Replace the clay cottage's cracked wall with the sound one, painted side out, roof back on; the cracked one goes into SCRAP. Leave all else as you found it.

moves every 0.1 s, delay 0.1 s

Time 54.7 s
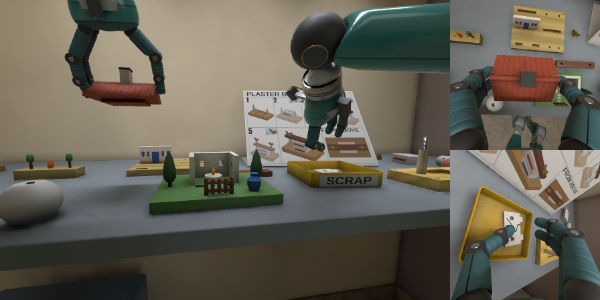C506 R563502359544563564567430524032t500475645i512524647m488524646e602475285 L455480338496588547598495517102t500561646i512442647m488441647e387445294

R501479504493486508500
R495484508493486508500
R489488512493485507500
R483492516493485508500
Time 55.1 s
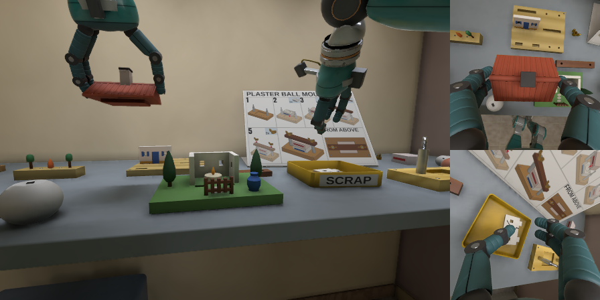C508 R561494358523574563567441545032t500475645i512524647m488524646e605472279 L454480335496588547598495517102t500561646i512442647m488441647e385446291

R478495520492485508500
R477498521492486508500
R477499520493486508500
R478500519493486508500
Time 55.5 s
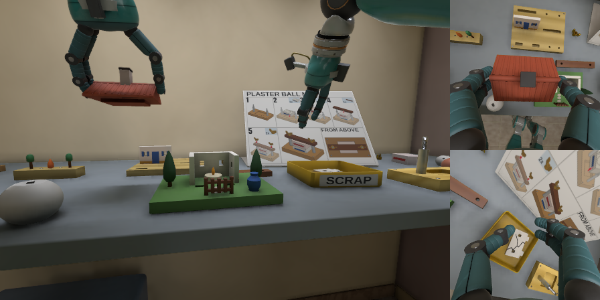C508 R551493366500583556562456565032t500475645i512524647m488524646e598471284 L454480335496588547598495517102t500561646i512442647m488442647e385446291

R479500519493485508500
R478500520493485508500
R478500520493486507500
R479500519494487507500
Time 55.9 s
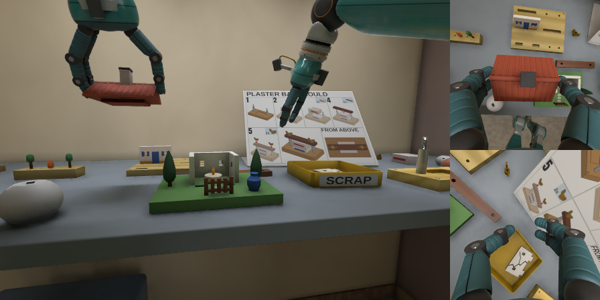C508 R541493375478587544550471582032t500475645i512524647m488524646e585469290 L454480335496588547598495517102t500561646i512442647m488442647e385446291

R483500517495488506500
R488500512496491505500
R492500507498495503500
R497500504499498501500
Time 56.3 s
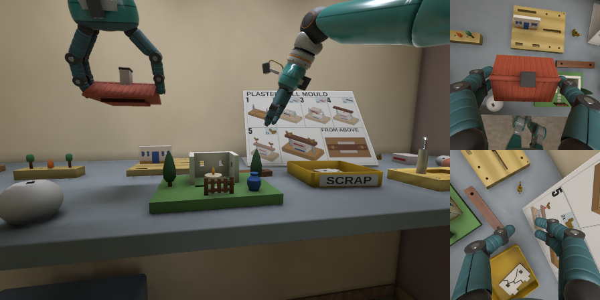C506 R535492384464587533538481590032t500475645i512524647m488524646e574464297 L455479338496588547598495517102t500561646i512442647m488442647e387445294

hold
R501500500
hold
B500500501
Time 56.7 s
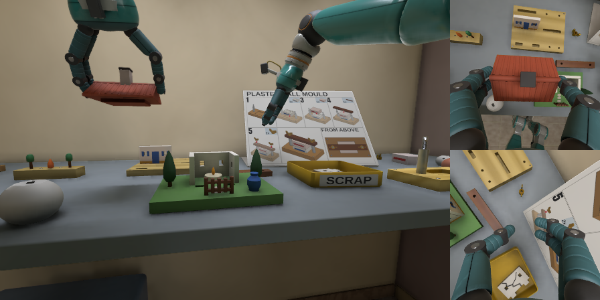C508 R534493381464587532538482591032t500475645i512524647m488524646e571464293 L454480335496588547598495517102t500561646i512442647m488442647e385446291

B501499507
B503496520
B505493535
B507490548
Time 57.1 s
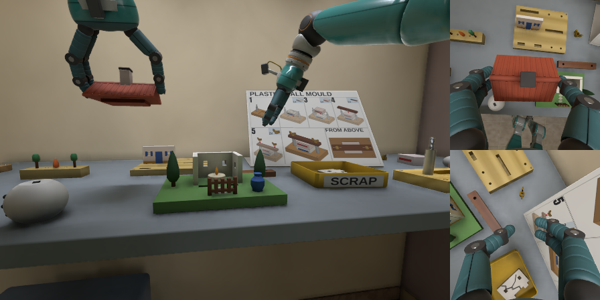C506 R531493386463587531535482592032t500475645i512524647m488524646e570464301 L453479337495588547598495520102t500561646i512442647m488442647e384445290

B509489558
B510487567
B511486571
B511486573
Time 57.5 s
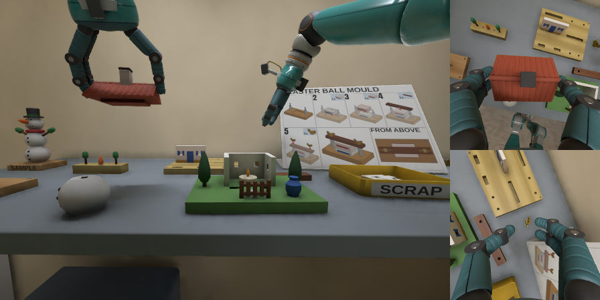C506 R526496384462587530532482593032t500475645i512524647m488524646e567467300 L450483333494588547597495523102t500561646i512442647m488442647e382448282

B511487572
B510488566
B509489560
B507490549
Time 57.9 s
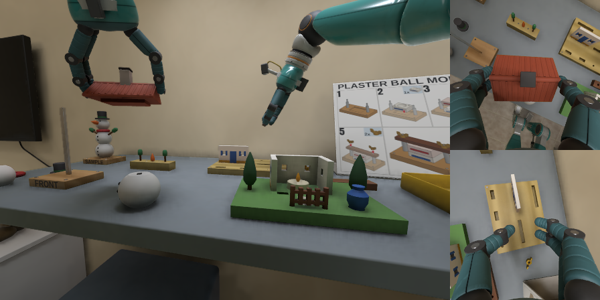C506 R526493384462588530533482593032t500475645i512524647m488524646e566464300 L449480334494588547598495522102t500561646i512442647m488441647e381446285

B505492537
B503495524
B501499510
hold
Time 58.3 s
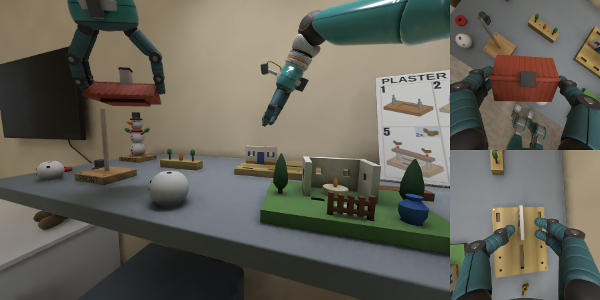C507 R533490387463587532536482591032t500475645i512524647m488524646e572462299 L455477339495588547598495519102t500561646i512442647m488441647e386443294

hold
hold
hold
hold
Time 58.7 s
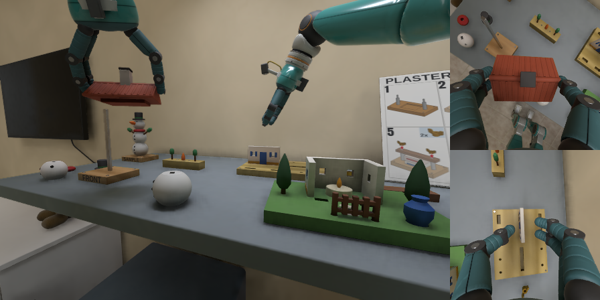C507 R535490386464587532537482591032t500475645i512524647m488524646e573462299 L456477339496588547598495518102t500561646i512442647m488442647e387443295

hold
R499506500t500504500i500496500m500496500
R499514501
R498523502t500502500i500498500m500498500
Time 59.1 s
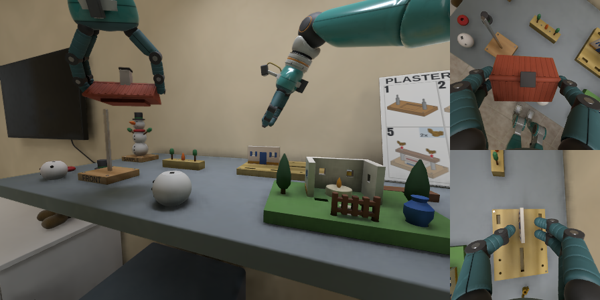C507 R535493387464587532537482591027t500477645i512521647m488522646e573463299 L456477339496588547598495518102t500561646i512442647m488442647e387443295

R497529503500500499500t500510497i500492498m500492498
R497529503t500504499i500497499m500497499
R498525502t500511496i500491497m500492497
R499520502t500496502i500503501m500502501
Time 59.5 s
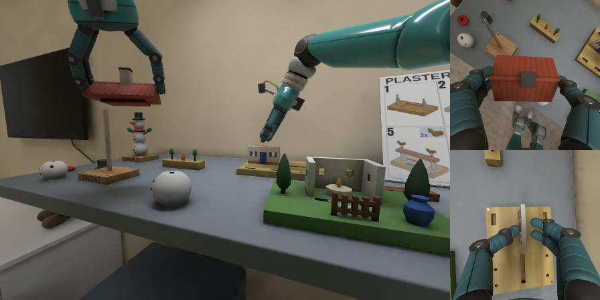C507 R534505388464588532537482591014t500484643i512516645m488516645e573470299 L456477339496588547598495518102t500561646i512442647m488442647e387443295

R499517501
R499514501i500505502
R500511500m500502501
R500506500
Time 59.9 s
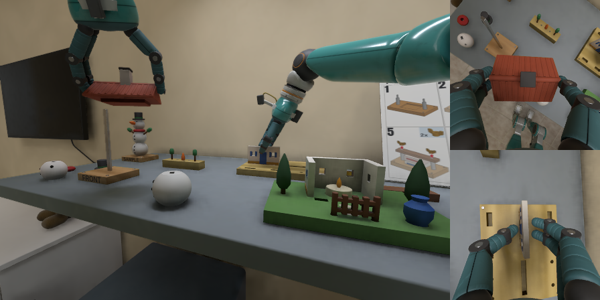C507 R533512388465588532537482591022t500480646i512519646m488519646e573474299 L456477339496588547598495518102t500561646i512442647m488442647e387443295

hold
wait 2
Rt500505500i500495500m500495500 Lt500470500i500525500m500523500
hold
Rt500505500i500495500m500495500 Lt500469500
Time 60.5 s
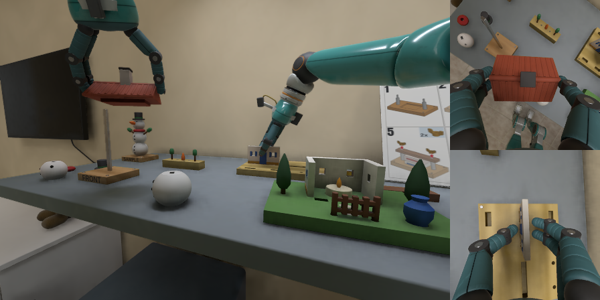C507 R533512388465588532537482591018t500482646i512517647m488517647e573474298 L456477339496588547598495518102t500561646i512442647m488442647e387443295

Rt500505500i500495500m500495500
Rt500505500i500495500m500495500
Rt500505500i500495500m500495500
Rt500501500i500499500m500495500
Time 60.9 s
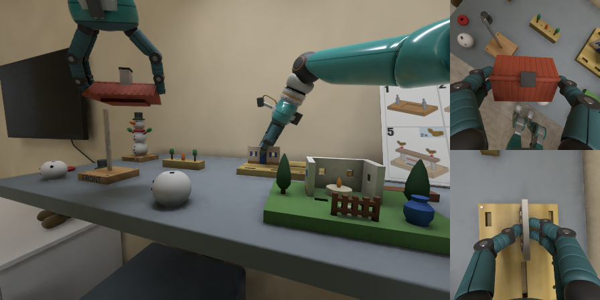C507 R533512388465588532537482591008t500487646i512512647m488511647e573474298 L456477339496588547598495518102t500561646i512442647m488442646e387443295

Rt500502499i500498499m500499499
Rt500511495i500491496m500493497
Rt500521489i500484493m500486493
Rt500527485i500479490m500480490
